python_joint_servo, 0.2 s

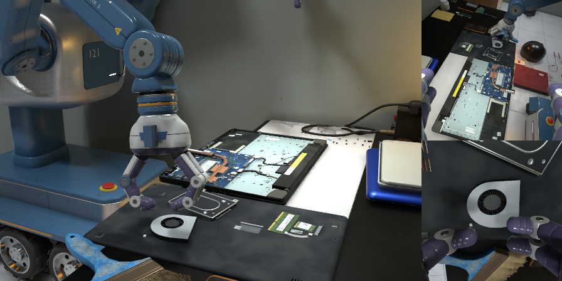R joints 135 25 78 -35 -47 -9, 621 -448 46, 14 -19 -97, 97 20 10, 30, tips 0 -24 130, 12 23 131, -12 23 130. L joints 150 2 66 54 -82 5, 613 52 364, 9 -82 -57, -98 -18 11, 126, tips 0 75 145, 12 -74 147, -12 -74 147. Torso joints 188. Camera 936 -958 349, -40 86 -31, 91 42 -1
right.servo_j([2.362, 0.439, 1.355, -0.607, -0.818, -0.152])
right.gripper.move(0.030)
right.move_thumb(0.000, -0.024, 0.130)
right.move_index(0.012, 0.023, 0.131)
right.move_middle(-0.012, 0.023, 0.130)
left.servo_j([2.618, 0.038, 1.156, 0.940, -1.424, 0.079])
left.gripper.move(0.126)
left.move_thumb(0.000, 0.075, 0.145)
left.move_index(0.012, -0.074, 0.147)
left.move_middle(-0.012, -0.074, 0.147)
torso.move(0.188)

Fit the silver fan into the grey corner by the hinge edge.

right.servo_j([2.362, 0.451, 1.324, -0.476, -0.800, -0.167])
